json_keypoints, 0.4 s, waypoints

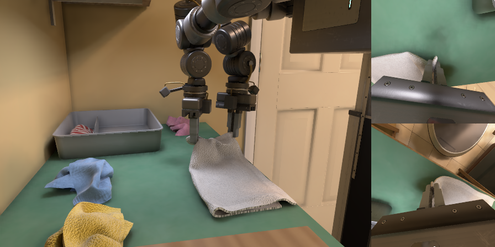R 344 -86 78, 7 7 -99, -69 72 0, 7. L 472 -51 77, 1 1 -100, -39 -92 -1, 6. Base. Camera 617 674 301, -16 -96 -24, -99 16 0
{"right": {"points": [335.6, -94.6, 197.5, 353.5, -95.8, 78.1, 334.7, -76.1, 78.2]}, "left": {"points": [471.1, -52.2, 196.9, 466.9, -63.4, 76.8, 477.2, -39.4, 77.0]}, "base": [0.0, 0.0, 0.000]}

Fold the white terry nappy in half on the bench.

{"right": {"points": [334.7, -60.2, 224.9, 352.4, -61.1, 105.5, 334.1, -43.3, 105.4]}, "left": {"points": [471.6, -20.9, 221.7, 468.5, -31.5, 101.6, 476.4, -8.7, 101.9]}}
